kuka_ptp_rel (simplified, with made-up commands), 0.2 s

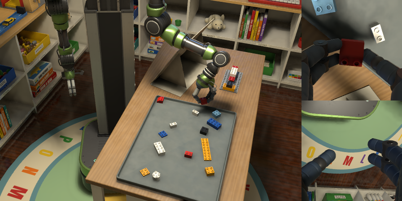R joints -11 -29 30 0 -18 0, -78 -252 627, 38 8 -92, 90 19 39, 45, tips 0 -32 145, 12 30 147, -12 30 147. L joints 59 -3 84 30 -107 49, 283 457 856, 1 2 -100, 28 -96 -2, 25, tips 0 21 144, 12 -21 146, -12 -21 147. Torso joints 803. Base. Camera 1592 122 1989, -76 4 -65, 5 100 1

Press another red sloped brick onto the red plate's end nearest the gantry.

R: PTP_REL {A1 -0.03, A2 0.02, A3 -0.04, A4 0.05, A5 0.03, A6 -0.02}
R: GRIP(45.4)
L: PTP_REL {A1 5.79, A2 1.89, A3 -1.13, A4 -7.18, A5 -2.08, A6 -12.24}
L: GRIP(9.0)
